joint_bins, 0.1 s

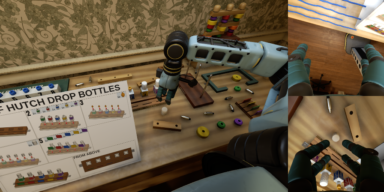R joints 110 79 -106 124 95 -91 -76, 385 -304 116, 0 0 -100, -51 86 0, 24, tips 19 -20 131, 19 20 131, -19 20 131, -19 -20 131. L joints 31 114 -13 119 -62 97 -69, 329 404 241, 0 0 -100, 0 -100 0, 112, tips 19 66 131, 19 -66 131, -19 -66 131, -19 66 131. Torso joints 680. Base. Head -30 48. Camera 121 -39 519, 58 -34 -74, -51 -86 0

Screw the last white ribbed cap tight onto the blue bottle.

123 126 126 128 124 133 103 55 128 128 128 128 128 128 128 128 128 128 128 128 128 128 128 128 128 128 128 255 128 128 128 128 128 128 128 128 128 128 128 128 128 128 128 128 128 128
